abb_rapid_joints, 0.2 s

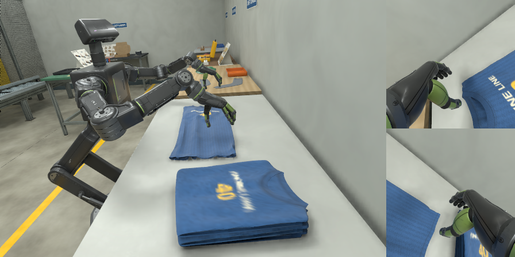R joints 73 58 -59 99 -124 72 -141, 584 -306 152, 14 -1 -99, 99 -1 14, 75, tips 15 2 125, 21 91 125, 4 91 125, -12 92 122, -27 90 109. L joints 69 54 -52 99 53 -76 37, 589 298 148, 13 0 -99, -99 0 -13, 75, tips 15 -2 124, 21 -91 125, 4 -92 125, -13 -93 122, -27 -92 108. Torso joints 328. Base. Camera 525 -1121 503, -5 91 -41, 100 2 -8
T_ROB_R: MoveAbsJ [73.2,57.8,-58.6,99.4,-124.3,72.3,-141.2], vmax, fine, tool0;
T_ROB_R: g_MoveTo 74.7;
T_ROB_R: Set_thumb [14.7,1.7,124.6];
T_ROB_R: Set_index [21.4,91.3,125.3];
T_ROB_R: Set_middle [3.6,91.4,125.3];
T_ROB_R: Set_ring [-12.2,92.3,121.8];
T_ROB_R: Set_little [-26.8,90.0,108.8];
T_ROB_L: MoveAbsJ [68.6,53.8,-51.9,98.6,52.9,-75.7,36.7], vmax, fine, tool0;
T_ROB_L: g_MoveTo 74.5;
T_ROB_L: Set_thumb [14.5,-2.3,124.1];
T_ROB_L: Set_index [21.3,-91.4,125.0];
T_ROB_L: Set_middle [3.7,-92.3,124.9];
T_ROB_L: Set_ring [-12.6,-92.7,121.8];
T_ROB_L: Set_little [-27.1,-92.4,108.0];
Set_torso [327.9];
Set_base [0.0,0.0,0.0];

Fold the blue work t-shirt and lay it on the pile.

T_ROB_R: MoveAbsJ [73.1,58.1,-58.5,99.4,-124.1,72.0,-141.4], vmax, fine, tool0;
T_ROB_R: g_MoveTo 74.9;
T_ROB_R: Set_thumb [14.8,1.5,124.6];
T_ROB_R: Set_index [21.4,91.6,125.3];
T_ROB_R: Set_middle [3.6,91.6,125.3];
T_ROB_R: Set_ring [-12.1,91.8,121.8];
T_ROB_R: Set_little [-27.6,93.7,107.2];
T_ROB_L: MoveAbsJ [68.7,53.7,-51.9,98.9,52.6,-76.0,37.1], vmax, fine, tool0;
T_ROB_L: g_MoveTo 74.9;
T_ROB_L: Set_thumb [14.6,-2.2,124.0];
T_ROB_L: Set_index [21.3,-91.6,125.0];
T_ROB_L: Set_middle [3.7,-92.5,124.9];
T_ROB_L: Set_ring [-12.5,-92.9,121.8];
T_ROB_L: Set_little [-27.2,-93.3,107.8];
Set_base [-3.3,-23.5,3.6];
